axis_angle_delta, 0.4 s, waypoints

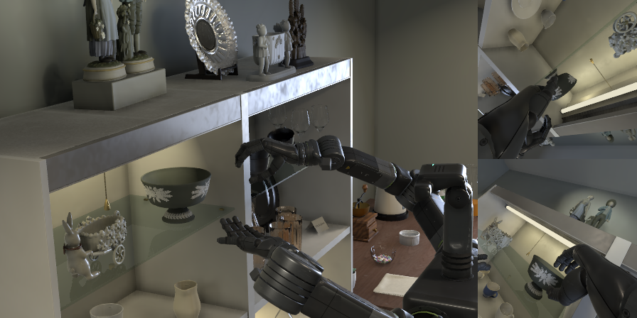R 553 -112 1497, 67 46 -58, 46 36 81, 40, tips 15 19 124, 21 74 125, 4 74 125, -12 74 122, -28 76 109. L 473 80 1457, 53 -23 82, -75 33 58, 4, tips 56 -104 74, 23 -114 120, -4 -132 121, -14 -116 119, -37 -118 92. Camera -377 1616 2008, 47 -85 -24, -88 -47 -4

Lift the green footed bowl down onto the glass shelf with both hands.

right position: -0.1 0.0 0.0; rotation: 0.07 0.94 0.33 0.5; gripper: 4.0; thumb: 0.0 -0.1 0.0; index: 0.0 0.0 0.0; middle: 0.1 0.0 0.0; ring: 0.0 -0.1 -0.1; little: 0.0 0.0 0.0
left position: 0.1 0.0 -0.1; rotation: -0.13 0.00 -0.99 0.5; gripper: 0.5; thumb: 0.1 0.0 -0.1; index: 0.0 0.0 0.0; middle: -0.1 0.1 0.0; ring: 0.1 0.0 0.0; little: 0.0 0.0 0.0
